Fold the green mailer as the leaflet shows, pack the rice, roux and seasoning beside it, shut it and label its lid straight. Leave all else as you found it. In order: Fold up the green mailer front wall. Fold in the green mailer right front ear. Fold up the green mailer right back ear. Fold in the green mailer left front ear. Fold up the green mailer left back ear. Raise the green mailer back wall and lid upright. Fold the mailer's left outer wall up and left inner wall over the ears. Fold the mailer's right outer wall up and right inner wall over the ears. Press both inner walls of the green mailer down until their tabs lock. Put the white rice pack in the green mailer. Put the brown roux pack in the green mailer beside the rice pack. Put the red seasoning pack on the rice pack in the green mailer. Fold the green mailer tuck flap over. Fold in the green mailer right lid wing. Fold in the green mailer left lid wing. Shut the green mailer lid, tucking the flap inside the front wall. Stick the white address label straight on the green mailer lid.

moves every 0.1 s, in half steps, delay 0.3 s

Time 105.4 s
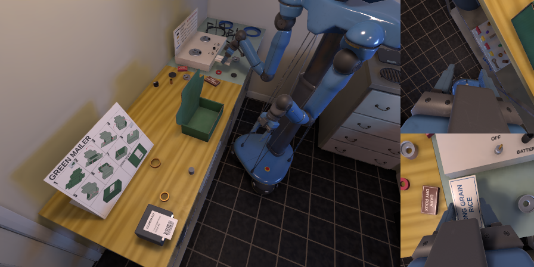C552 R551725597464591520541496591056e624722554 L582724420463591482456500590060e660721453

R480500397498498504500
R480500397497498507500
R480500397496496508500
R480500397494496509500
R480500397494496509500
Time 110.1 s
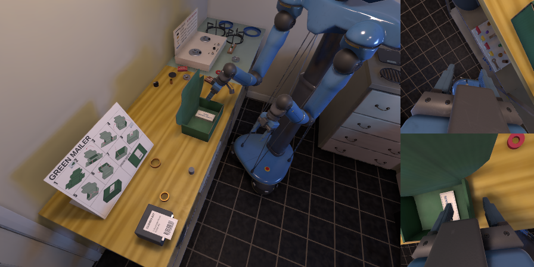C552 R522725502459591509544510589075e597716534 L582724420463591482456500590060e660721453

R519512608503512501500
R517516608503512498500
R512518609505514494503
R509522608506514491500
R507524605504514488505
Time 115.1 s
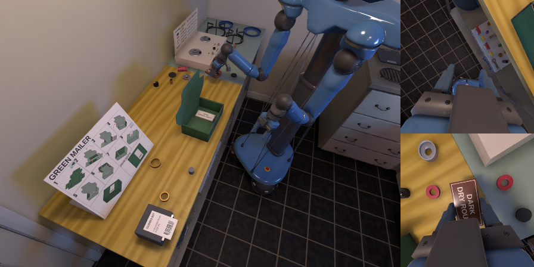C552 R531733570472593523566501575058e614722555 L582724420463591482456500590060e660721453

R512456409499488520500
R511456407497486517500
R508458407495486518500
R505460406494486519500
R501466404493486515500
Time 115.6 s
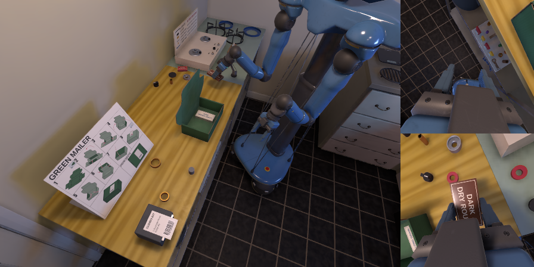C552 R534723550456588520558510581058e619722554 L582724420463591482456500590060e660721453

R496472400495486506500
R488480399494488502500
R478490398494490499500
R470500401496490498500
R465508405497492495500
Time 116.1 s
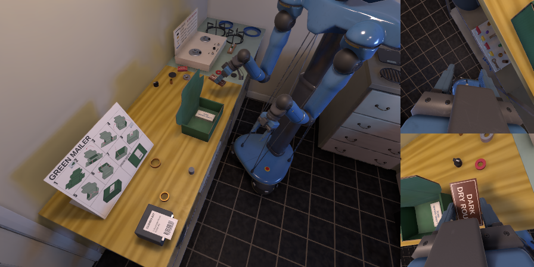C552 R534714523444582510545520587058e616722550 L582724420463591482456500590060e660721453

R462514407500494490500
R458518408503496486500
R456522409505498482500
R456522409506498481500
R456522409510500479500
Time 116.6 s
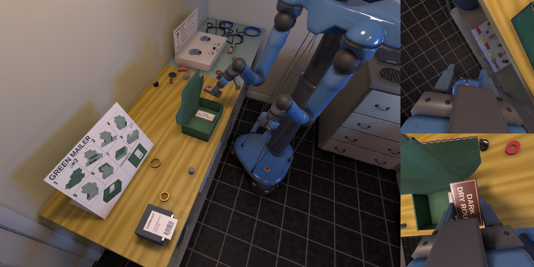C552 R525715497449586505540519589058e602718536 L582724420463591482456500590060e660721453

R456522409511502478500
R454522410509500482500
R457524413506496488500
R464544427
R475566449500496500500
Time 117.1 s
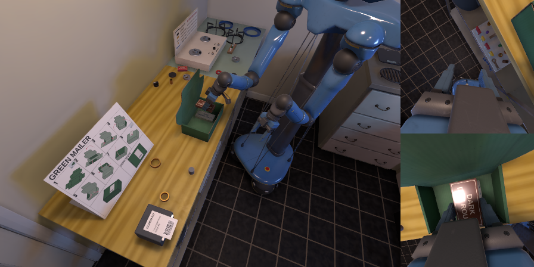C552 R513722471466593513543503590058e585704516 L581724420463591482456500590060e660721453

R486586476
R494594495
R499580503497500499500
R499552503
R499530503
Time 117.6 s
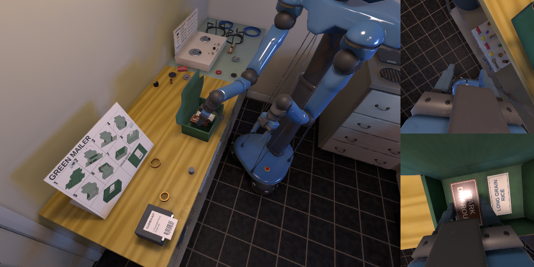C552 R506739457469594515540499591058e578693506 L582724420463591482456500590060e660721453

R499518503500500500515
hold
hold
hold
hold
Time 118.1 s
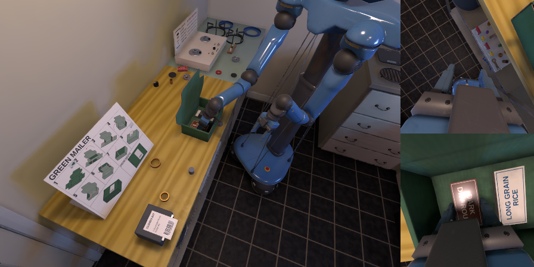C552 R506750457469594514540500591058e579695507 L581724420463591482456500590060e660721453

hold
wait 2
R500486500
R500470500
R500448500
R502432499
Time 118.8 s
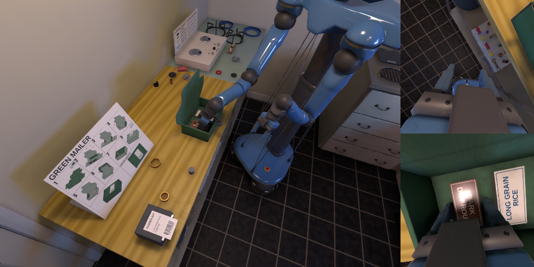C552 R506750457469594514540500591073e579695507 L581724420463591482456500590060e660721453

R500424500
R500426500
R500442500
R500464500
R500482500
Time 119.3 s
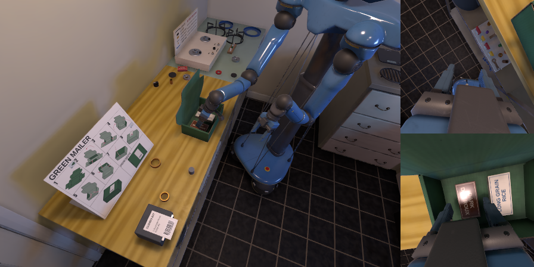C552 R506735457469594513540500592073e578693506 L581724420463591482456500590060e660721453

hold
hold
hold
R501496502 L500496500
R501484502e500484500 L500484500e500484500
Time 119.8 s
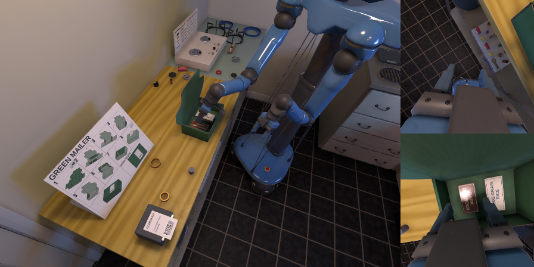C552 R506726457469594514540500591073e577692505 L581724420463591482456500590060e660721453

R500468500e500466500 L501468502e503466501
R500454500e500456500 L501454502e500458500
R501446502e499456498 L503446501e492458496
R500452500e499458498 L502452499e493460497
R500458500e500460500 L500458500e497460499
R500462500e500462500 L498462501e500460500
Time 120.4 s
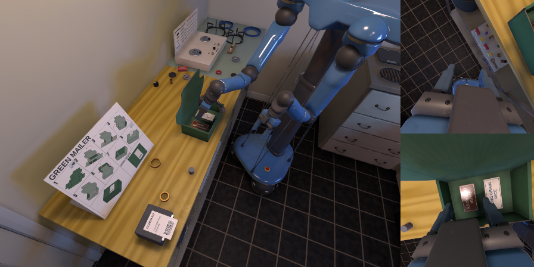C552 R506720457469594514540500591073e577686505 L581717420463591482456500590060e660716453

R500462500e500460500 L500462500e500460500
R500462500e500462500 L500462500e503460501
R501468502e501462502 L500470500e508460504
Re504476502 L501484502e511472505
R500498500
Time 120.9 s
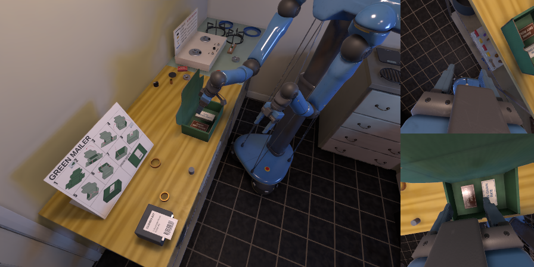C552 R506707457469594514540500591073e577674505 L582705420463591482456500590060e659704453

L500500500
hold
hold
R507488514500502500500
R516476533498506501500
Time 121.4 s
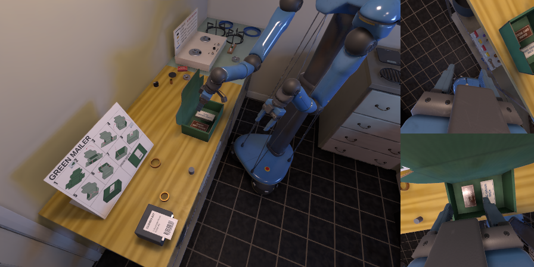C552 R506704457469594514540500591073e577669505 L582701420463591482456500590060e660699453

R527462557495508506500
R534452574492508513503
R537446584486506522500
R536444587482506530504
R537446589483506531500
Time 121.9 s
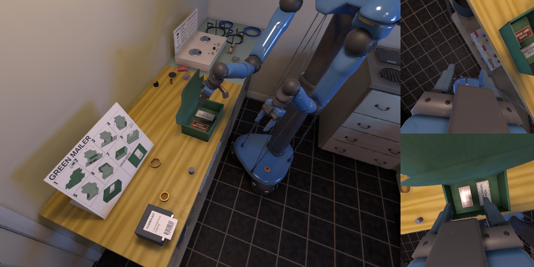C552 R509699463467594513544503590073e579674509 L581701420463591482456499590060e660699453

R534448591487508531500
R525456595491510526500
R512464599495514521503
R499478603499518513500
R484490603503522505500
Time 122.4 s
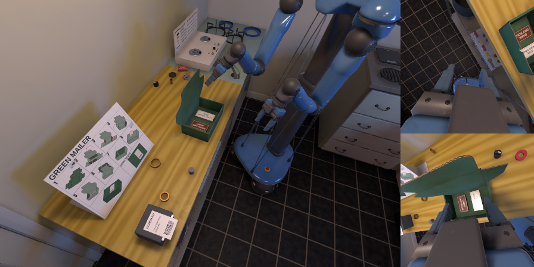C552 R519684487445583502545528585077e594689526 L582701420463591482456500590060e660699453

R471502603503524501500
R462514599503524498503
R458520597503524493500
R456522594503524491500
R455522592502524489500
